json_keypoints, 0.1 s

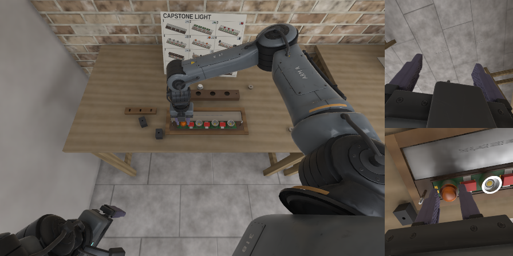R 469 -323 887, 0 -1 -100, -79 -62 0, 36. L 340 121 1077, 0 0 -100, 20 -98 0, 94. Base. Head -52 63. Camera 199 -50 1568, 28 -36 -89, -79 -62 0
{"right": {"points": [468.8, -322.1, 1007.3, 491.0, -305.4, 887.2, 446.8, -340.1, 887.3]}, "left": {"points": [340.3, 120.8, 1197.0, 351.2, 64.7, 1077.0, 328.9, 176.5, 1076.9]}, "base": [0.0, 0.0, 0.000], "head": [-0.906, 1.100]}

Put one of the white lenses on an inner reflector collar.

{"right": {"points": [469.7, -323.9, 1013.3, 491.9, -307.3, 893.2, 447.6, -342.0, 893.4]}, "base": [0.2, 0.1, 0.000], "head": [-0.904, 1.100]}
